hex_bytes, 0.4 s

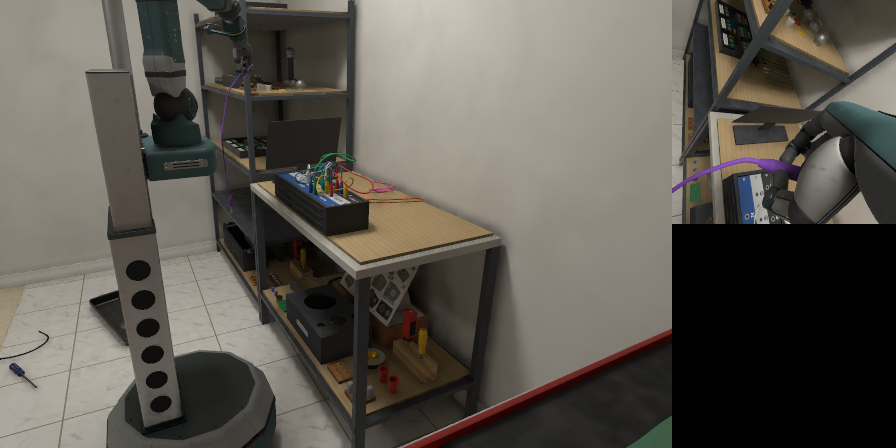R -331 58 1679, -1 100 -5, 30 5 95, 2, tips 18 34 106, 18 58 109, 6 45 63. Base. Camera 1339, 0 35 94, 100 0 0

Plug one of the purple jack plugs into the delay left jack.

8247AC74C84A80B7F7FF5800800800800800800800800800800800800
